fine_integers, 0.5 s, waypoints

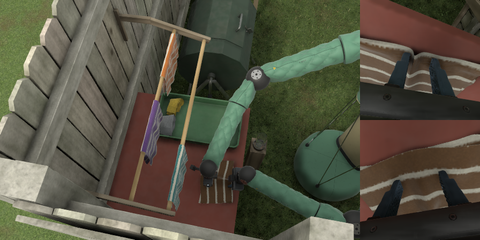R 984 -119 27, 0 0 -100, -51 -86 0, 60. L 885 -57 17, 28 -20 -94, 49 87 -4, 33. Base. Camera 1178 288 1820, -10 -40 -91, -91 41 -8
98383,-11929,2728,-30255,8328,43,5971,88540,-5739,1708,6961,27217,-1765,3304,0,0,0

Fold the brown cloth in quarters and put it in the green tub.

98393,-11913,2715,-30265,8330,42,5971,88543,-5726,1515,6957,27227,-1755,2723,-2,1,2
